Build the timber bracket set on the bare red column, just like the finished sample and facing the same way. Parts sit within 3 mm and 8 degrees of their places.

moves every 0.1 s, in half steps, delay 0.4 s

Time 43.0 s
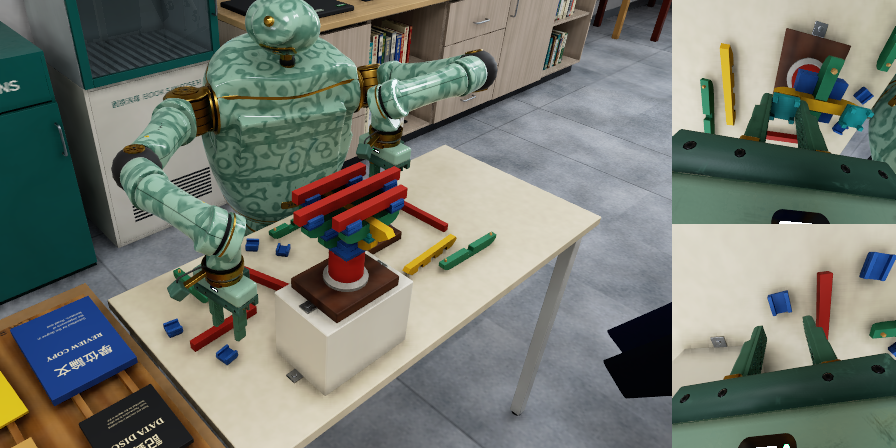C535 R450698444500600501421499561044e405646499 L524675531500600499433500574028e578621580

hold
R500516502498500498500 L500504500
R499530504 L500508500498500500500
R499530504 L500510500
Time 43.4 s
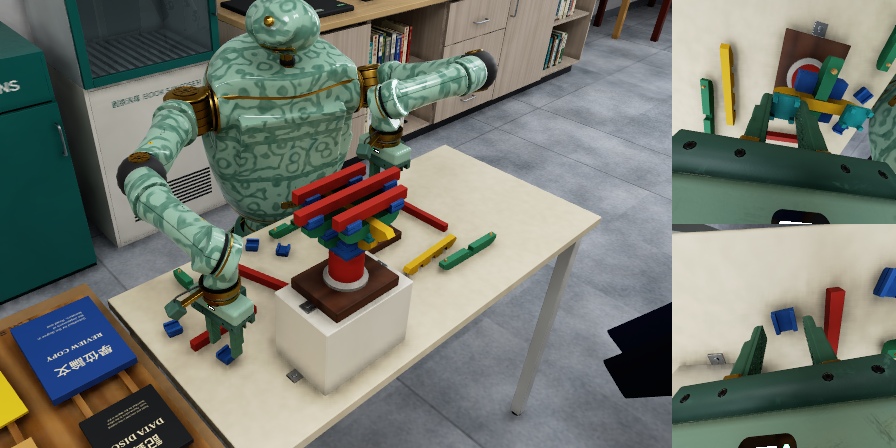C535 R449704442500600501421500561044e406649499 L524674531500600500433500574028e578621580

R500524502 L502508502
R500514502 L499508504
R500506502 L498506502
R500502500
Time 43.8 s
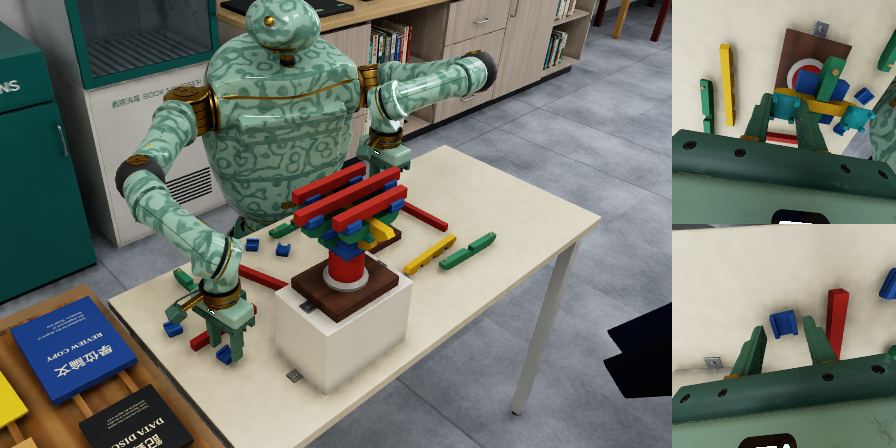C535 R449707442501600500421501561044e405651499 L524676531500600499433501574028e578621580

hold
hold
L500500502
R500498502500500500460 L500500502500500500511
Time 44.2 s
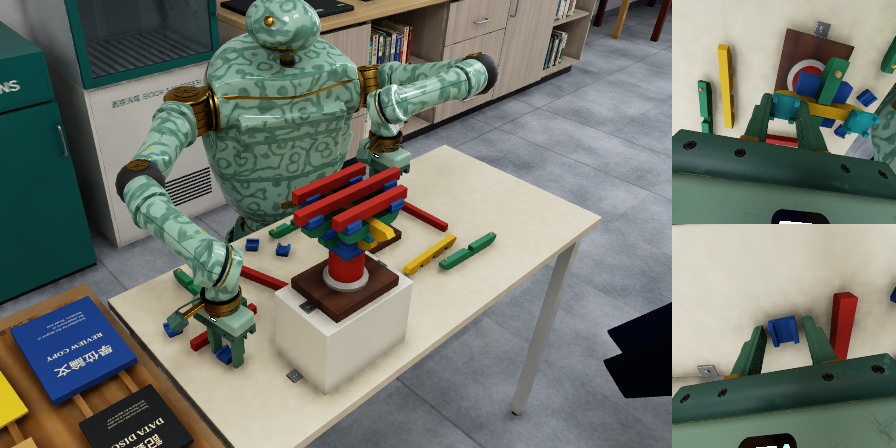C535 R450711443501600500421501561044e405653499 L524678531500600499433501574028e578622579

R500498502500500500460
R500500502500500500472
hold
R500496502 L500494502
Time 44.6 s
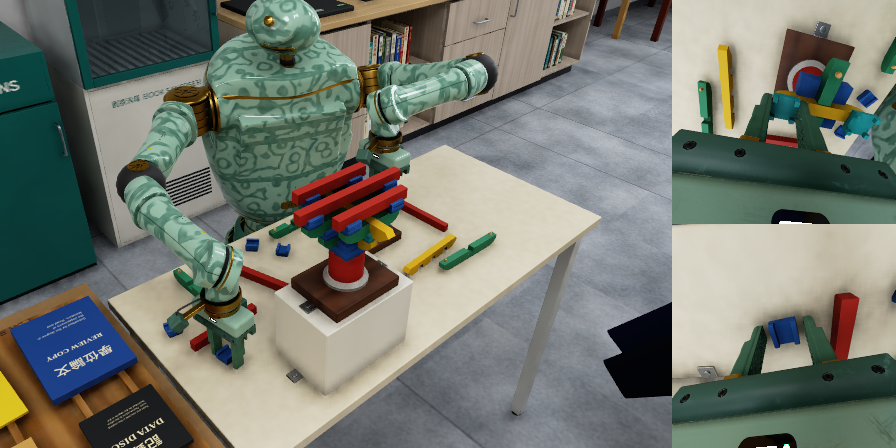C535 R450711443501600500421501561028e405653499 L524678531500600499433501574028e578622579

R498480500 L500478502
R498462502 L502458502500500500505
R501442510 L513442506
R503428523 L529434510
R506422541500502500500 L556440518
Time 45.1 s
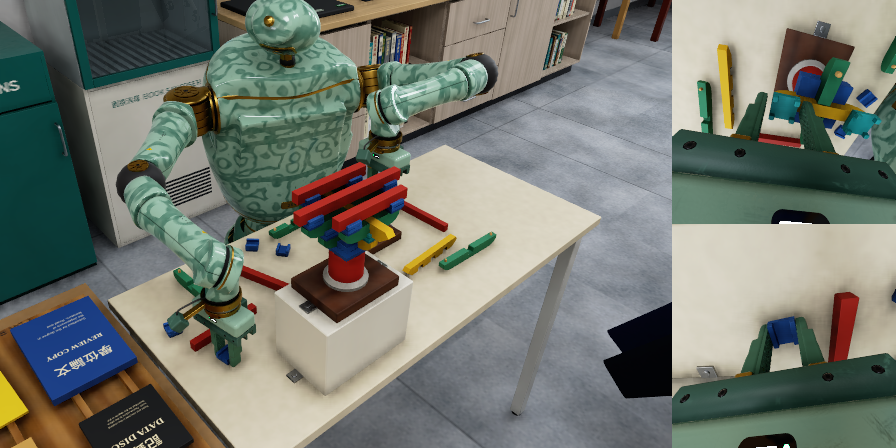C535 R450711443501600500421501561028e405652499 L524677531500600499433501574039e578621580

R509426560500504500500 L577452525
R516434573502506500500 L583470526
R520442582502506500500 L575486523
R526452587502504500500 L558502519
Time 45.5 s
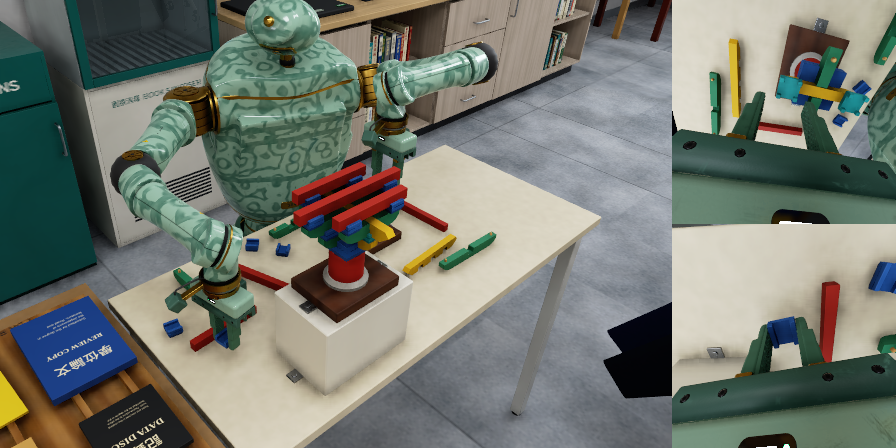C535 R450700445501600499421501561028e403647499 L528666532500600499433501574044e579616584

R529460589502504500500 L538510514
R533466590502506500500 L521510507
R540468589502506500500
R544472587502504500500
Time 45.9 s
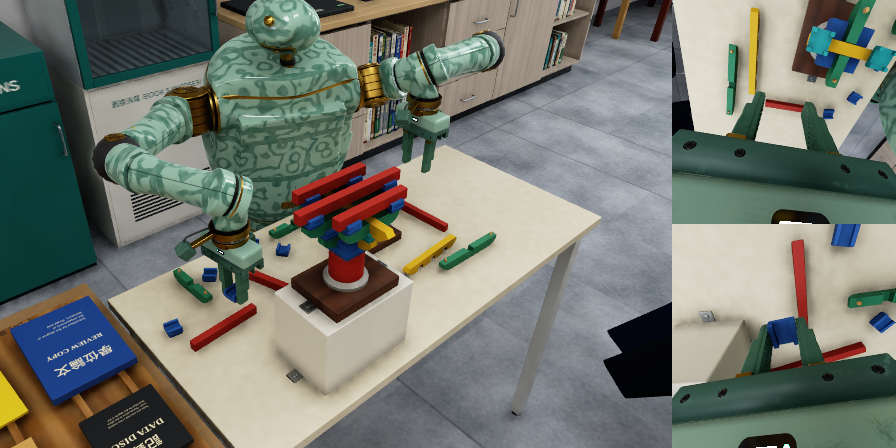C535 R453685460501600499423502564028e395640501 L545659537499600498433501574044e585615597

R548476588502504500500
R552480588502504500500
R554484587502504500500
R559488583502506500500
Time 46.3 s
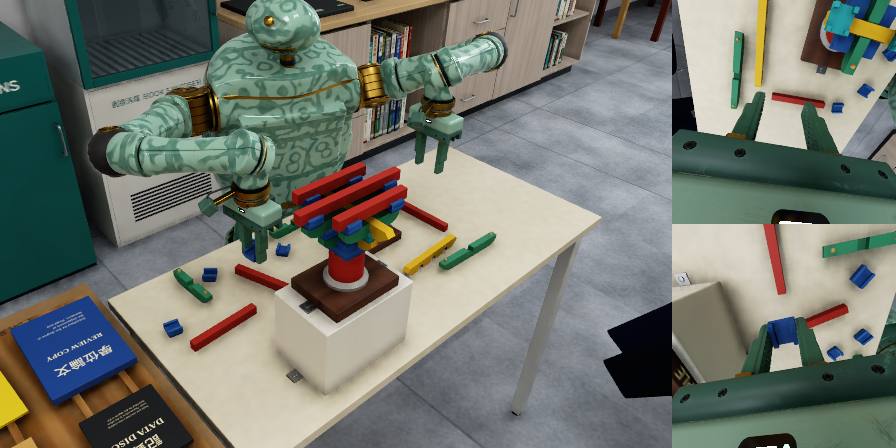C535 R462677481501600499426501567028e396636502 L550660539500600499433501574044e588616600

R563490582500506498500
R565492578500504498500e575508499
R568494577502504498500
R572498573502504500500
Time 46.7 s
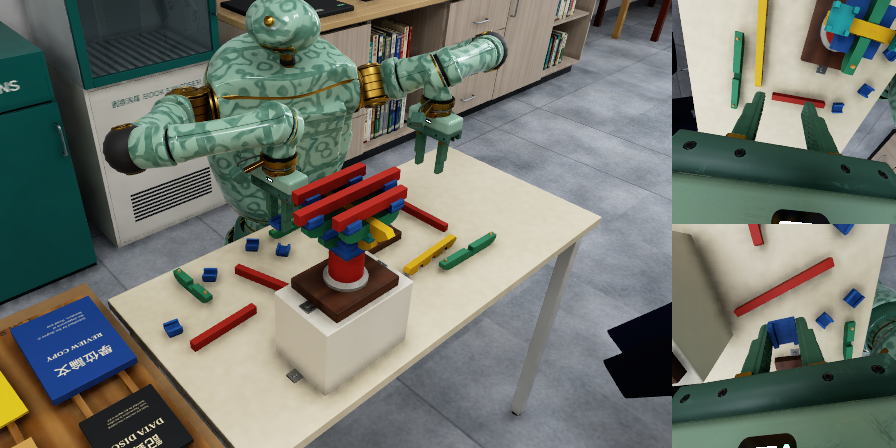C535 R472673498500600499428501569028e403635501 L550660539500600499433501574044e588616600

R573502567500504500500
R570506559500504498500
R564510550
R547514535500502498500
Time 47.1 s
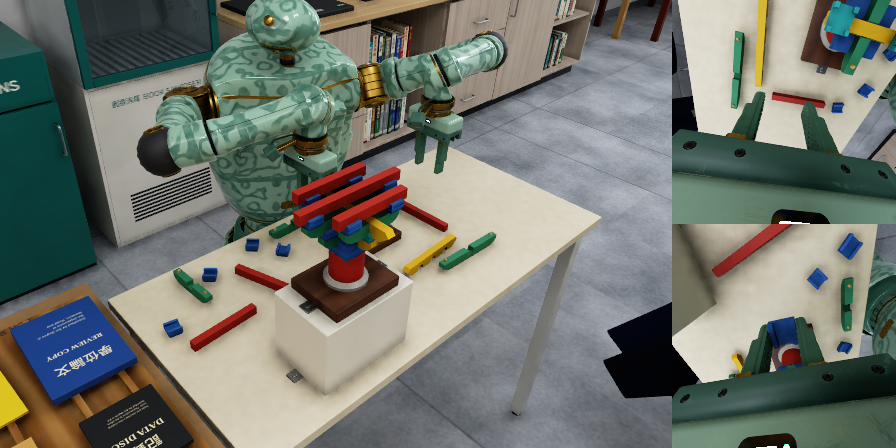C535 R487671515501600500431501572028e420635501 L550660539500600499433501574044e588616600

R531516523
R515512510
hold
hold
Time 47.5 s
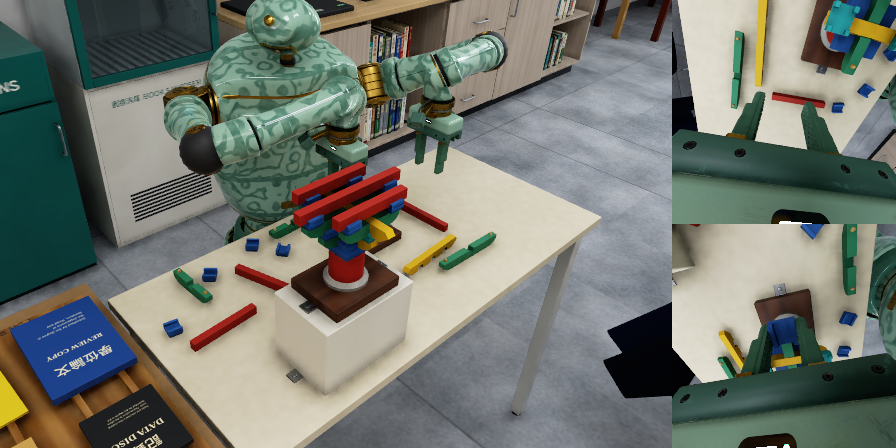C535 R503673528500600500433500574028e438636505 L550661539500600499433501574044e588616600

R500498500
hold
R502502500498500500500
R502506500498500502500
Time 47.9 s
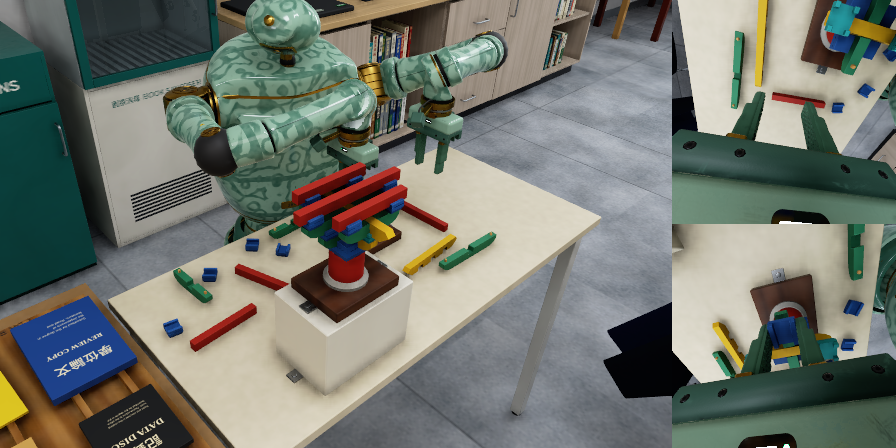C535 R507675530501600500433500574028e442638506 L550661539500600499433501574044e588616600

R500510500
R500510500
R500508502
R500506502
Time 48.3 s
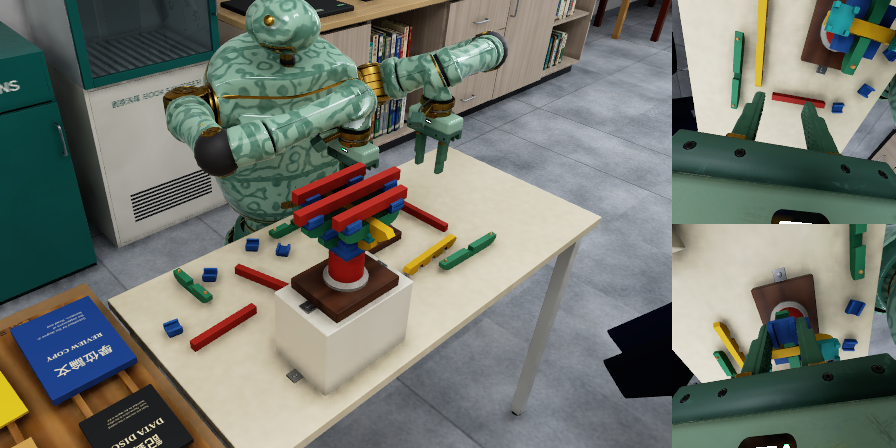C535 R508676530501600499433501574028e443638506 L550661539500600499433501574044e588616600

R500504502
hold
hold
R498500500
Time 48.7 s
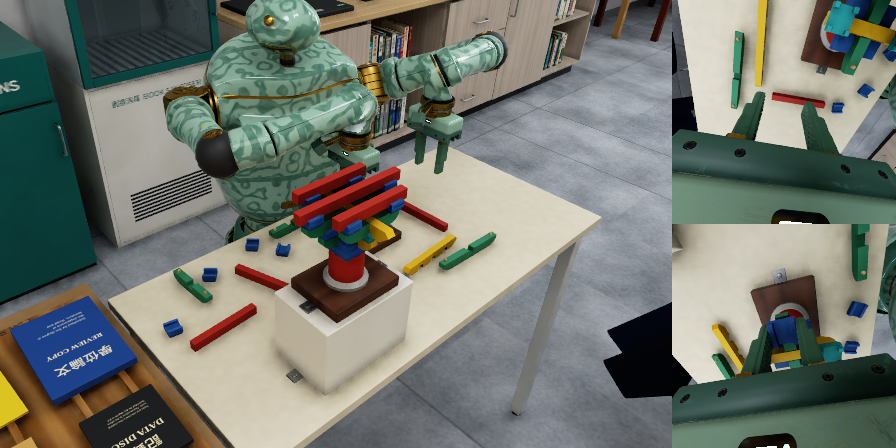C535 R508678530500600499433501575028e443639506 L550661539500600499433501574044e588616600

R498502500500500500511
hold
R500500502
hold
R500496502
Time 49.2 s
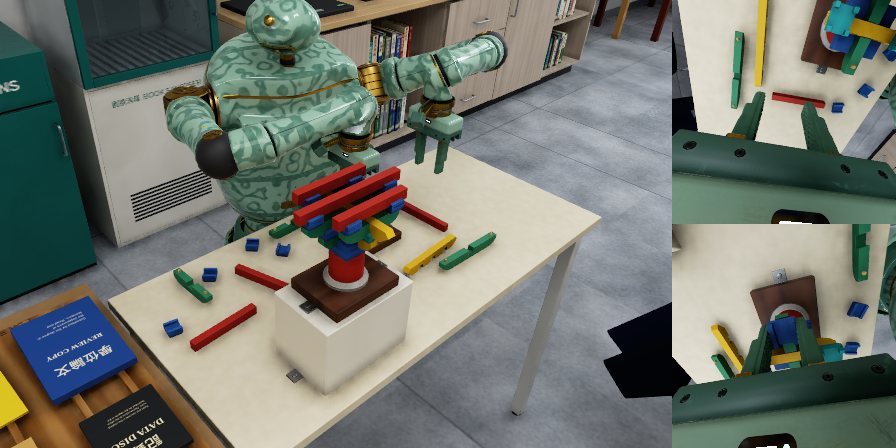C535 R508678530500600499433501574033e443639506 L550660539500600499433501574044e588616600

R500478502
R496460499500500500495
R477456493
R454460483
R431472474
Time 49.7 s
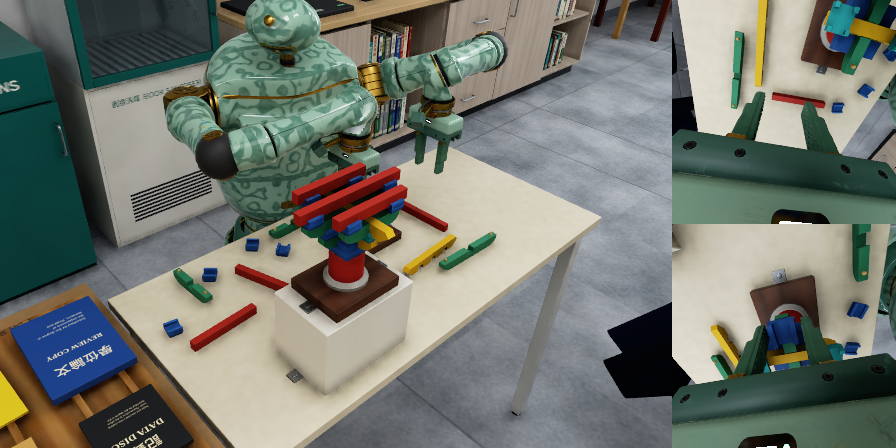C535 R508678530500600499433501575039e443639506 L550661539500600499433501574044e588616600

R417486470
R414496469500500500500
R412502469e412514483
R412508469
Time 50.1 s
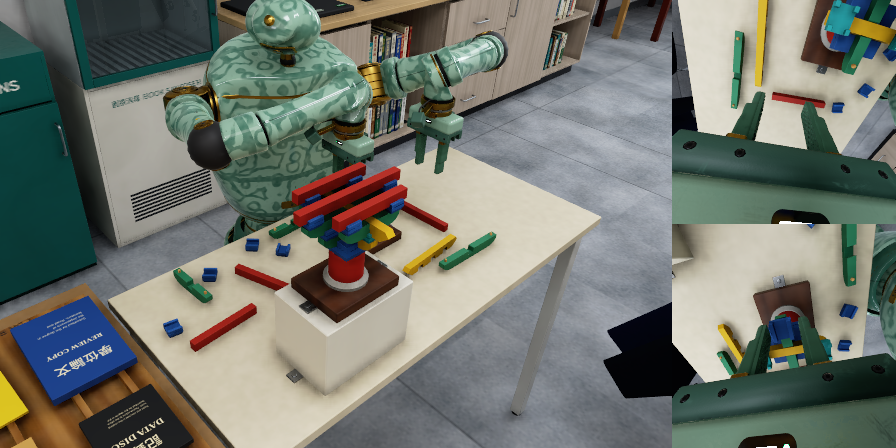C535 R503670528500600499433501574034e438634505 L550661539500600499433501574044e588616600

R416516468502500500500
R423522473
R434526478
R456530485
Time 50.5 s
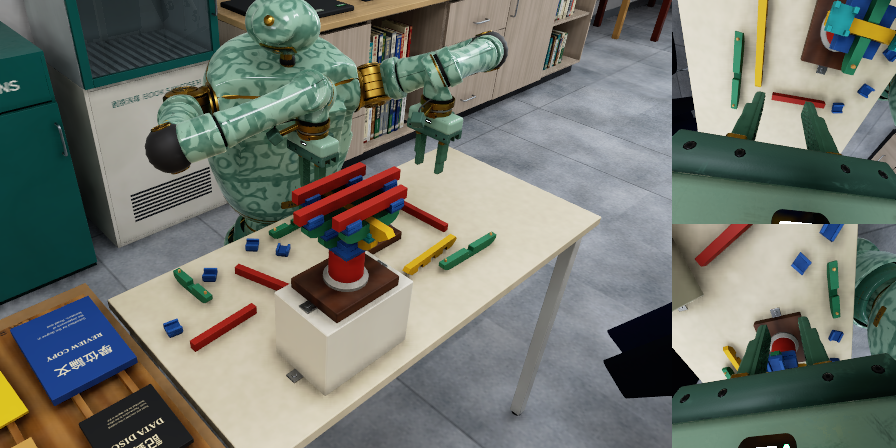C535 R484668522501600499433501575034e419635501 L550661539500600499433501574044e588616600

R475528490
R488516496
hold
hold
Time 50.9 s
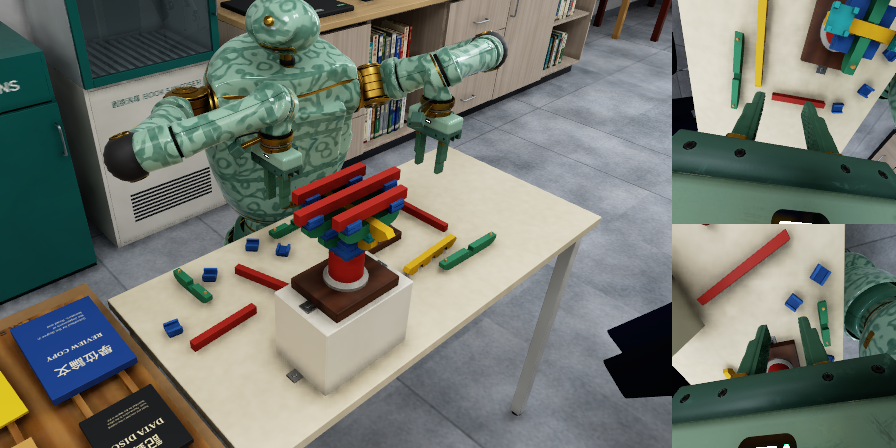C535 R467673516502600500433501575034e400639501 L550660539500600499433501574044e588616600

hold
B499503500
B494510499
B489520499
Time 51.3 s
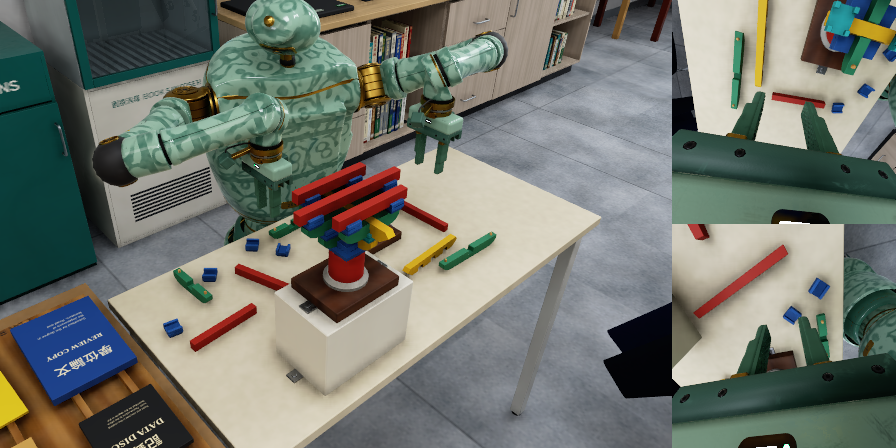C535 R463677515501600500433501574034e396642501 L550660539500600499433501574044e588616600

L501498506500500502500 B484530499
B480536498
B479539498
B479538498
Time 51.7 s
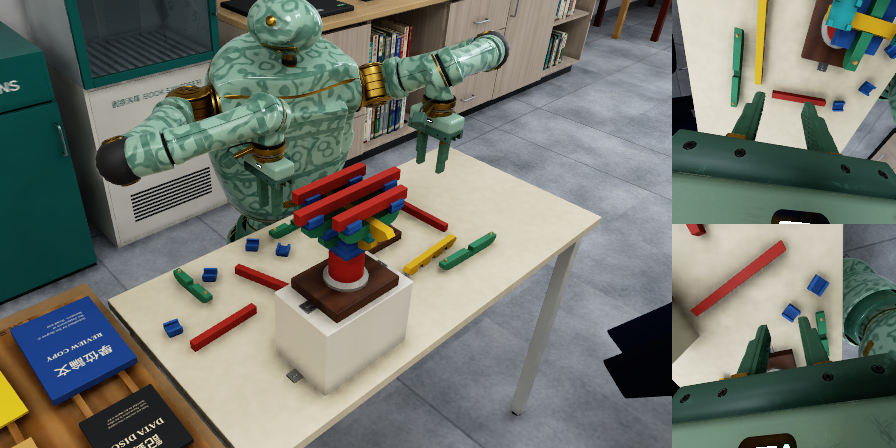C535 R465677517501600500433500575034e397642503 L552661541500600499433501574044e589616602

B481534498
B485528499
L498498500 B490518499
hold
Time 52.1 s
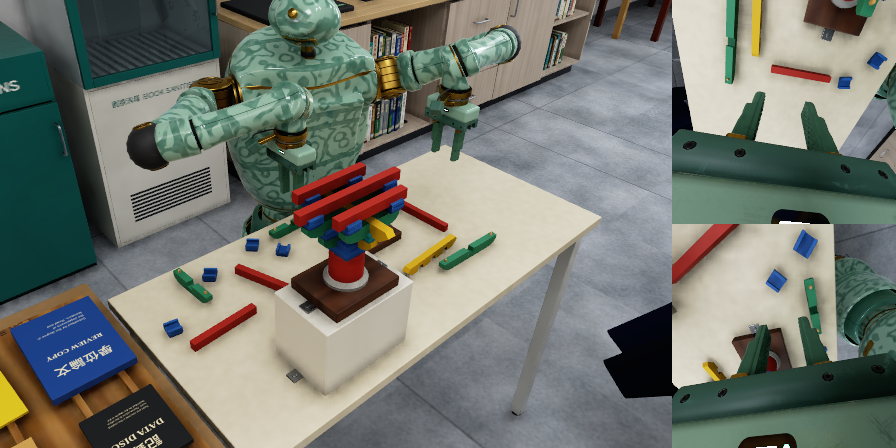C535 R476677532501600500434501575034e407642517 L563661555499600499433500574044e599616615

hold
hold
hold
hold
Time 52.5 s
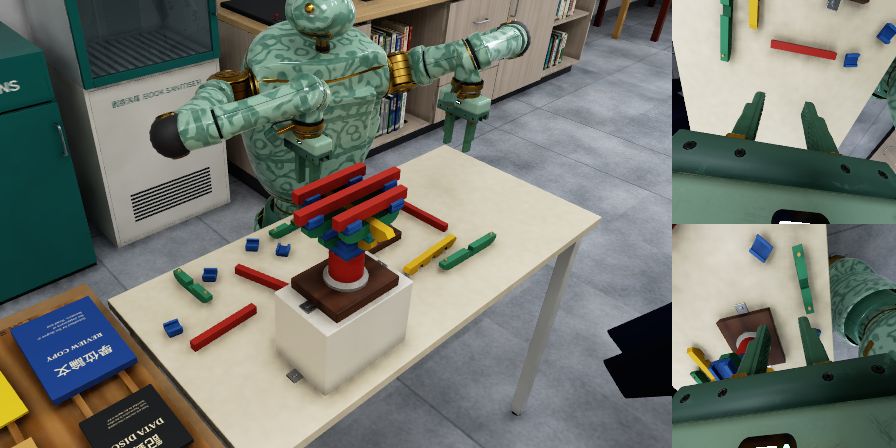C535 R483677541500600500434501575034e415642528 L570661565499600499433500575044e608616625

hold
R496498499 L496500501
R481496493 L484502514
R462494484 L466502525500502500500
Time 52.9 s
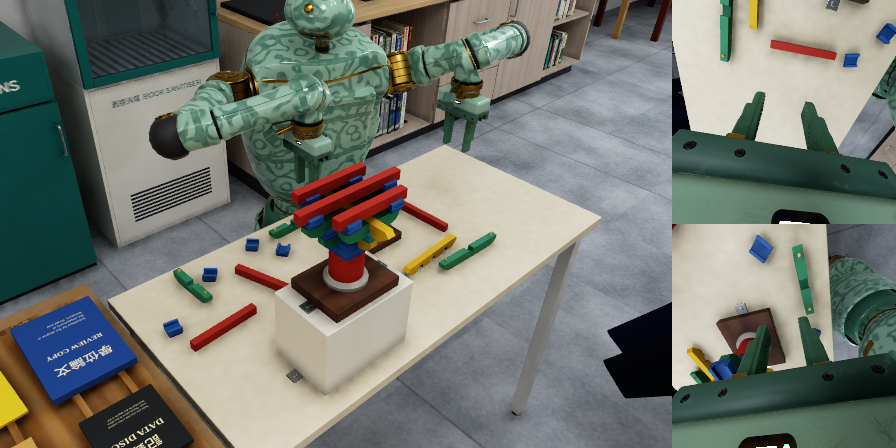C535 R483677541501600500434501575034e415642528 L569660564499600499433500575044e608616625

R439492475 L445506532500506500500
R424492467 L428512538500510500500
R420494464 L416516538500512500500
R424496467500500502500 L408518533500514500500
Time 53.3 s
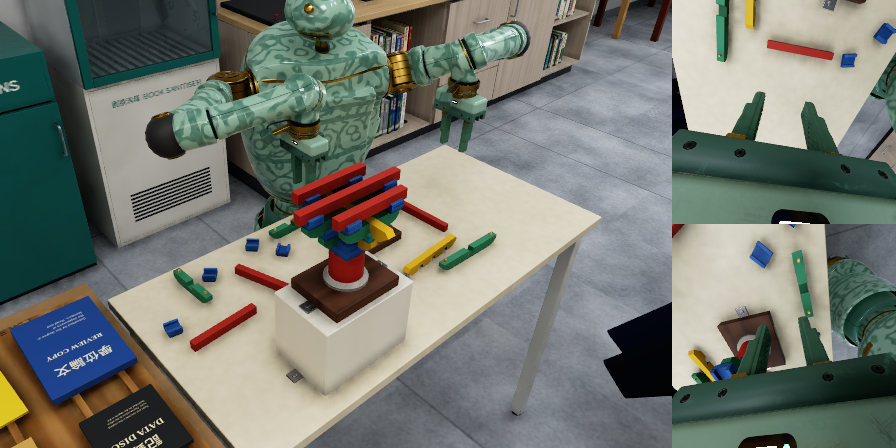C535 R480677540501600500434501575034e413641529 L567661566499600499434500575044e608616625

R441504475 L405522527500516500500
R460510482 L404528520502516502500
R481508491 L403530512502514502500
L402534504500514502500
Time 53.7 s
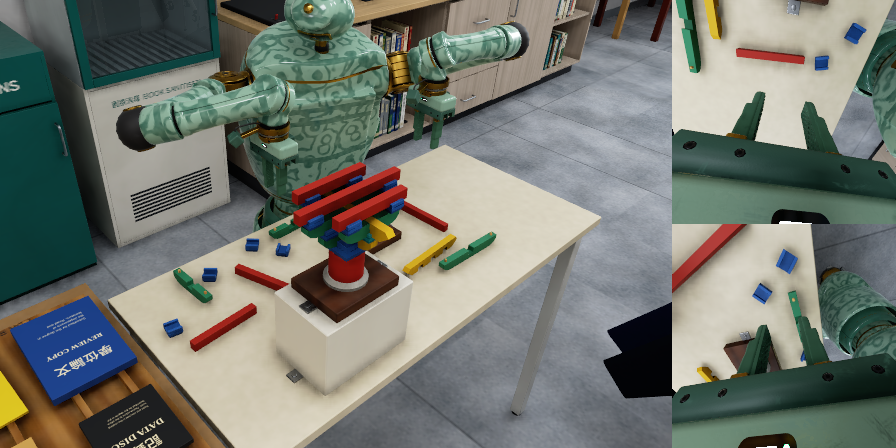C535 R463675533501600500434501575034e397641535 L550664574500600499440501580044e606616622

L404538496500516502500
L406542490500516502500
L412550483500514502500
L416556480500514500500
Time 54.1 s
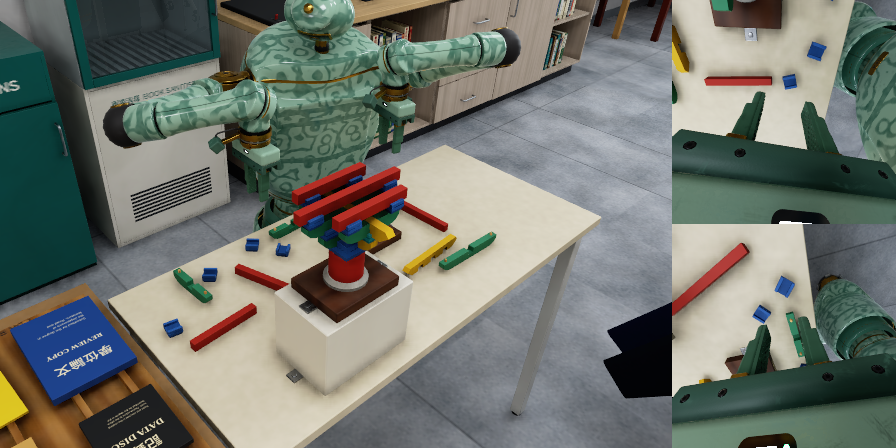C535 R456677529500600500434500575034e388642539 L530670577500600499449501586044e597616608

L423562475500516500500
L433568472500516502500
L449572476498512502500
L464572483498510502500
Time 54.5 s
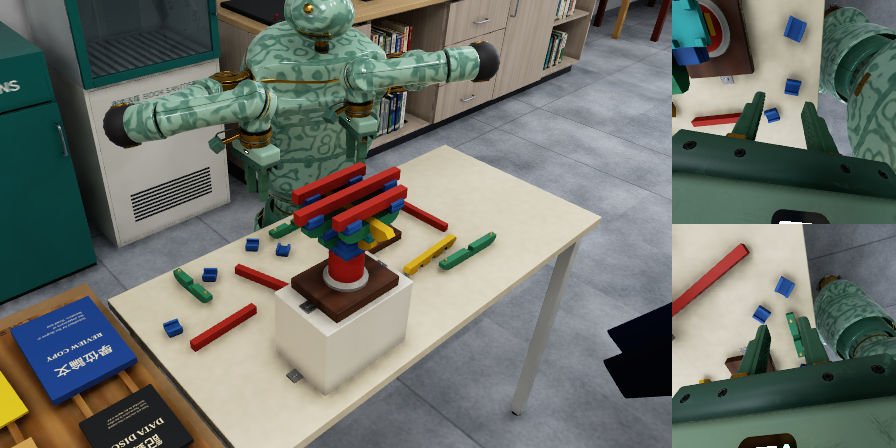C535 R456677529500600500434500575034e388642539 L510681575500600500459500591044e582620592

L479560489
L491544495500504502500
R500500502 L498524498
hold
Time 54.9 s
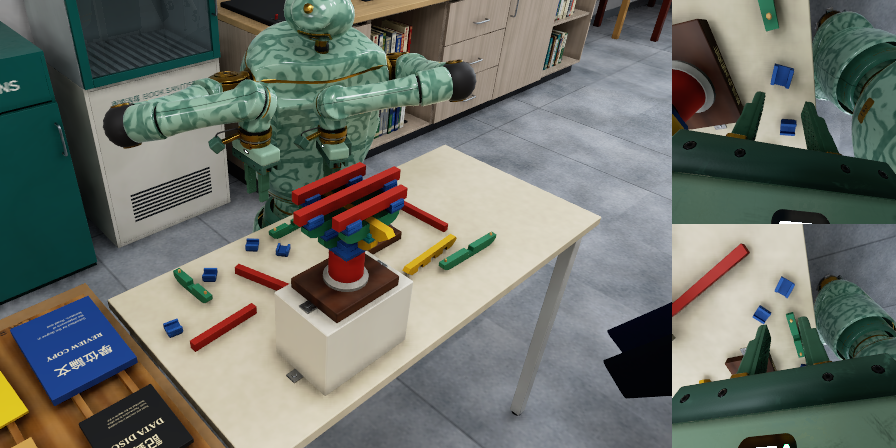C535 R456677529500600500434500575034e388642539 L496696569500600500469500595044e567627582

L500500500498500500500
hold
L500502500
L502514498
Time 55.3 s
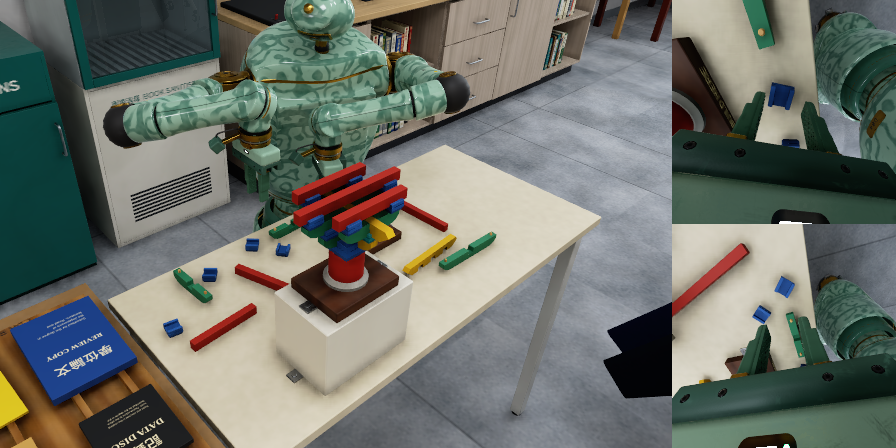C535 R456677529500600500434500575034e388642539 L495704568500600500471500596044e564634579

L503526496500498500500
L501528496
L500524500
L500514502
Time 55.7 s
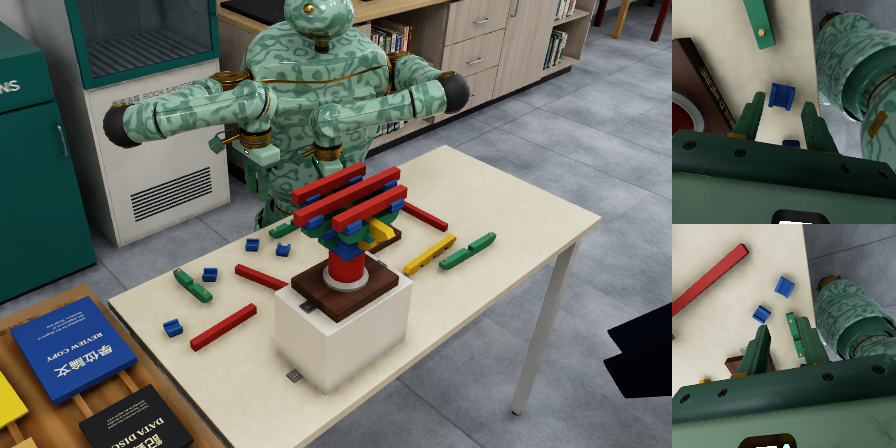C535 R456677530500600500434500575034e388642539 L495705568500600500471500596044e564634579

L500506502
L500502500
hold
L500498500500500500460
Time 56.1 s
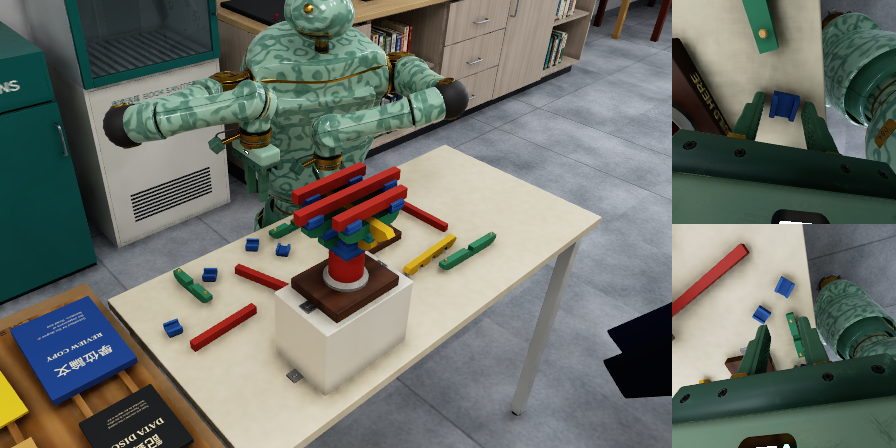C535 R456677530500600500434500575034e388642539 L495710567500600500470500596044e564637578

L500498502500500500460
L500500502500500500472
hold
L500496500
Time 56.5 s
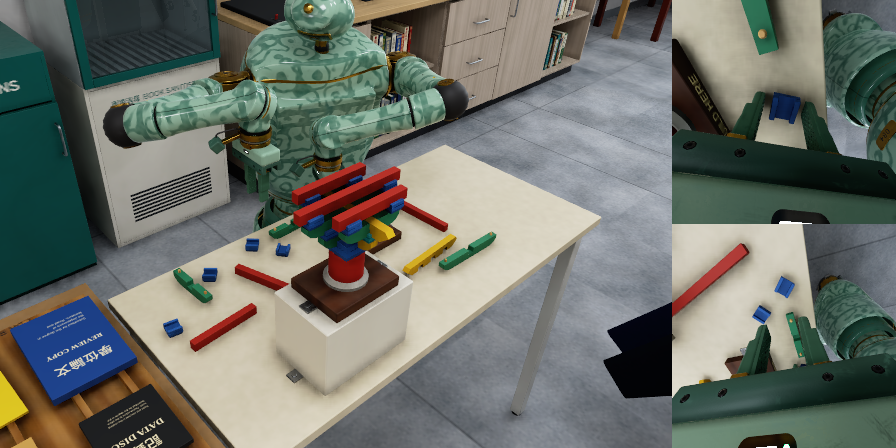C535 R456677530500600500434500575034e388642539 L495711567500600500470500596042e564638578

L500482500
L500464502
L505444505500496500500
L513432506500490498500
L527424510500484500500
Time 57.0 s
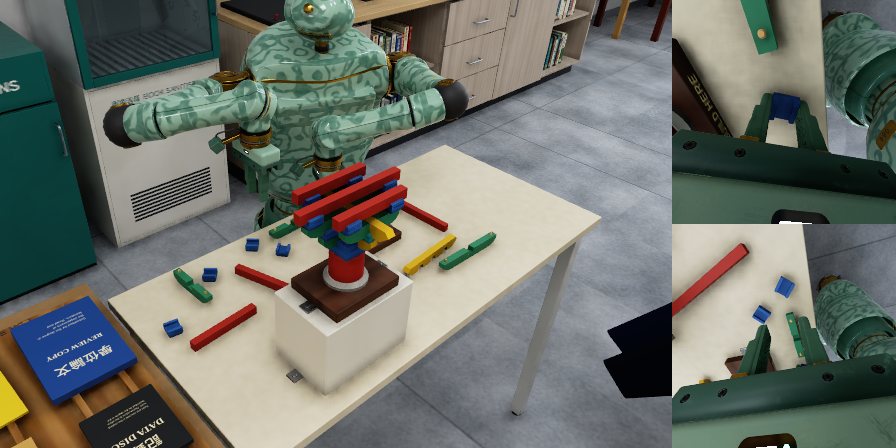C535 R456677530500600500434500575034e388642539 L495710567500600500470500596028e564637578

L541422512500482500500
L553426510500480500500
L562432505502478500500
L568440492502478498500
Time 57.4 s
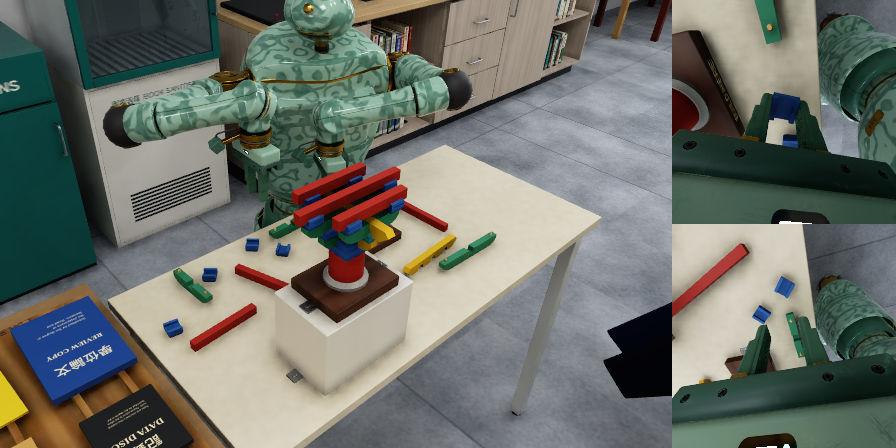C535 R456677530500600500434500575034e388642539 L496699568500600499467501594028e566631580

L570448476500478498500
L565458457500478500500
L555470441500480500500
L540482433500482498500
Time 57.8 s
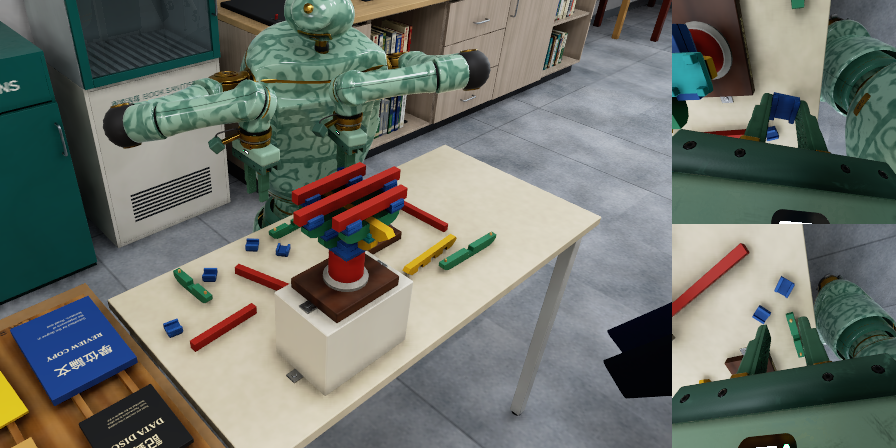C535 R456677530500600500434500575034e388642539 L507683570499600499453500588028e578622588

L524492433498484498500
L512504447498488498500
L503512464
L501508480
